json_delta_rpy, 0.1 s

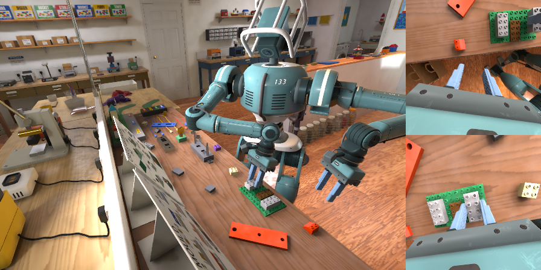R 355 63 44, 28 -14 -95, -49 -87 -1, 30. L 355 300 99, 21 -25 -95, -75 -66 1, 43. Base. Camera 983 290 583, -72 -53 -45, -57 82 -6

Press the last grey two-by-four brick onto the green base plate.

{"right": {"grip": 0.01}}
